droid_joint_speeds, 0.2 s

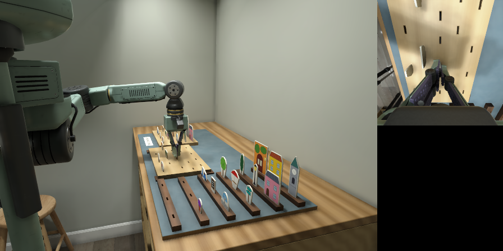R joints -48 98 82 111 80 94 71, 679 -65 58, 0 0 -100, 71 -70 0, 2. Torso joints 618. Base. Camera -54 -545 369, 84 49 -23, 50 -87 -1

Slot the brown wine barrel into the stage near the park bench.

[0.02, 0.02, -0.01, -0.03, -0.03, 0.03, 0.01, 0.86, 0.000, 0.000, 0.000, 0.00]
